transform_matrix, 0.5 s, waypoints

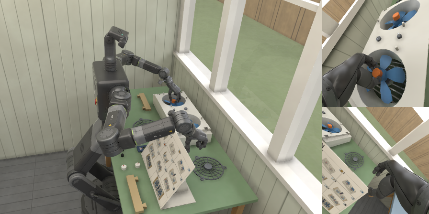R 290 -549 1148, 0 0 -100, 97 25 0, 47, tips 15 16 124, 24 77 126, 6 77 125, -10 40 66, -22 39 59. L 494 258 896, 0 1 -100, -73 69 1, 23, tips 16 -28 124, 24 -66 125, 6 -67 124, -9 -41 57, -21 -41 52. Base. Camera -200 -1441 2006, 28 79 -54, 95 -29 6
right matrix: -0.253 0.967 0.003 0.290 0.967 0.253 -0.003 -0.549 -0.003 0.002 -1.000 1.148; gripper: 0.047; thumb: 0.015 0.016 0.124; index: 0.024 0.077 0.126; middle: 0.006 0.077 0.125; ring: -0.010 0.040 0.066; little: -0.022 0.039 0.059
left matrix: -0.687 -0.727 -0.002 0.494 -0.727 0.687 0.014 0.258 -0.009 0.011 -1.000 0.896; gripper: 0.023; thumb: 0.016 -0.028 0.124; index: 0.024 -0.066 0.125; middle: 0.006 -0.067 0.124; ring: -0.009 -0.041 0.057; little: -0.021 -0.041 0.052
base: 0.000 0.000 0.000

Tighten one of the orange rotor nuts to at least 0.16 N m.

right matrix: -0.262 0.965 0.005 0.290 0.965 0.262 -0.001 -0.549 -0.002 0.005 -1.000 1.148; ring: -0.010 0.040 0.065; little: -0.021 0.039 0.059
left matrix: -0.803 -0.596 0.001 0.494 -0.596 0.803 0.004 0.257 -0.003 0.002 -1.000 0.896; gripper: 0.007; thumb: 0.016 -0.055 0.112; index: 0.022 -0.051 0.120; middle: 0.005 -0.052 0.118; ring: -0.010 -0.043 0.056
